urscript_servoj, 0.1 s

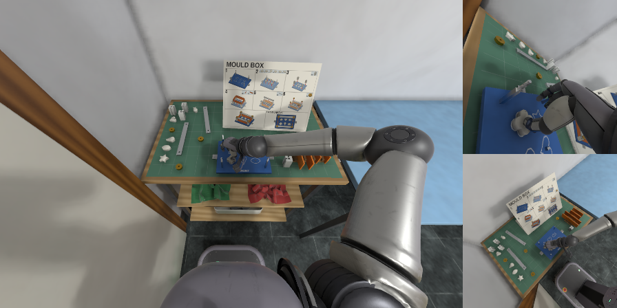R joints 108 37 52 112 43 22 -114, 501 15 822, 14 14 -98, 69 69 20, 25, tips 12 13 104, 13 64 105, 5 37 62, -8 34 55. Torso joints 688. Base. Head 0 54. Camera 119 -3 1351, 58 0 -81, 0 -100 0
servoj([1.8921, 0.6494, 0.9019, 1.9476, 0.7478, 0.3828, -1.9921])
rq_move(176)
set_thumb([0.012, 0.013, 0.104])
set_index([0.013, 0.064, 0.105])
set_middle([0.005, 0.037, 0.062])
set_ring([-0.008, 0.034, 0.055])
set_torso([0.688])
set_base([0.000, 0.000, 0.0000])
set_head([-0.0010, 0.9494])

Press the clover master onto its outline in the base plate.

servoj([1.8446, 0.6494, 0.9168, 1.9287, 0.7035, 0.3829, -1.9780])
rq_move(182)
set_thumb([0.013, 0.014, 0.104])
set_torso([0.686])
set_base([0.000, 0.000, 0.0003])
